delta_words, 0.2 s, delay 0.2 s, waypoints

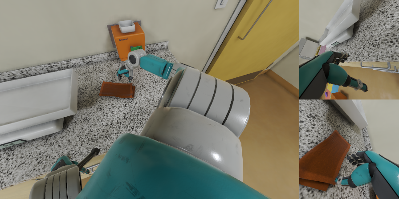R -129 411 391, -1 100 1, -97 -2 26, 44, tips 10 4 82, 14 58 83, 3 58 83, -8 58 80, -18 59 71. L -216 376 12, 0 100 0, 90 0 -44, 63, tips 10 8 81, 14 -69 82, 3 -70 83, -8 -70 80, -19 -69 68. Camera 476, 0 84 55, 100 0 0

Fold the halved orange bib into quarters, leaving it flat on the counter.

R right 22 down 3 near 4 tipnear 1 ccw 8 tipright 1 open 1t499499500i500500500m500500500r500501500 L right 0 tipaway 0
